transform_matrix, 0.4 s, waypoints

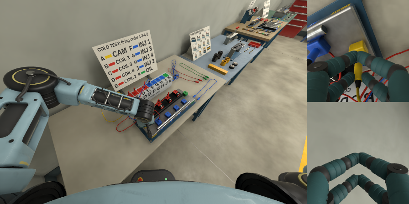R 396 -172 1544, 51 60 61, -1 -71 70, 0, tips 19 -3 129, 19 6 130, -19 5 130, -19 -5 130. L 393 30 933, 27 4 -96, -24 97 -3, 0, tips 19 4 129, 19 -5 130, -19 -11 131, -19 12 131. Base. Head -2 52. Camera 128 -4 1461, 61 -2 -79, -4 -100 0
right matrix: -0.861 -0.010 0.509 0.396 0.365 -0.709 0.603 -0.172 0.355 0.705 0.615 1.544; gripper: 0.000; thumb: 0.019 -0.003 0.129; index: 0.019 0.006 0.130; middle: -0.019 0.005 0.130; ring: -0.019 -0.005 0.130
left matrix: -0.931 -0.241 0.274 0.393 -0.239 0.970 0.043 0.030 -0.276 -0.026 -0.961 0.933; gripper: 0.000; thumb: 0.019 0.004 0.129; index: 0.019 -0.005 0.130; middle: -0.019 -0.011 0.131; ring: -0.019 0.012 0.131
base: 0.000 0.000 0.000
head: -0.036 0.909

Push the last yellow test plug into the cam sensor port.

right matrix: -0.861 -0.011 0.508 0.395 0.365 -0.709 0.604 -0.172 0.354 0.705 0.614 1.544; thumb: 0.019 0.022 0.111; index: 0.019 -0.034 0.097; middle: -0.019 -0.034 0.096; ring: -0.019 0.034 0.096
left matrix: -0.926 -0.254 0.278 0.393 -0.253 0.967 0.042 0.031 -0.279 -0.031 -0.960 0.920; thumb: 0.019 -0.020 0.112; index: 0.019 0.031 0.099; middle: -0.019 0.031 0.098; ring: -0.019 -0.030 0.098
head: -0.034 0.909
